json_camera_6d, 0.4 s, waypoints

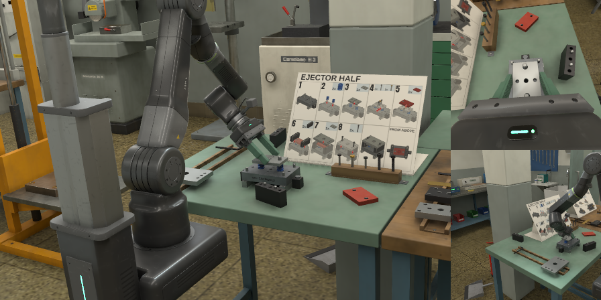R 131 18 1708, 67 73 -14, -51 31 -80, 58. Base. Camera 652, -8 -95 -31
{"arm": {"position": [0.131, 0.018, 1.708], "rotation": [0.540, -0.610, -0.580, -0.509, 0.313, -0.802], "gripper": 0.058}, "base": [0.000, 0.000, 0.000]}

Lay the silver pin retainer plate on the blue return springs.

{"arm": {"position": [0.130, 0.018, 1.707], "rotation": [0.541, -0.610, -0.579, -0.508, 0.311, -0.803], "gripper": 0.073}, "base": [0.000, 0.000, 0.000]}
